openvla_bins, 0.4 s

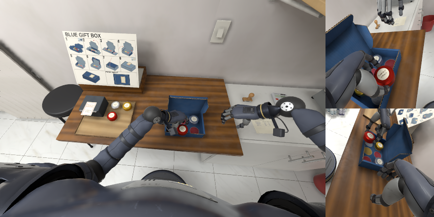R 337 76 604, 0 54 84, -91 -35 22, 52, tips 15 13 125, 21 80 126, 4 81 126, -13 81 122, -28 83 109. L 98 102 642, 25 65 72, -79 57 -25, 34, tips 16 -13 125, 15 -80 125, 6 -45 63, -10 -42 56, -22 -42 51. Base. Head 7 57. Camera 1545, 0 -54 -84

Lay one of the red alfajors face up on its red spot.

128 128 128 128 128 128 139 128 128 128 128 128 128 128 128 128 128 128 128 128 128 128 174 122 136 128 128 128 51 127 129 128 128 128 128 128 127 128 128 127 128 128 128 128 128 128 128 128 128
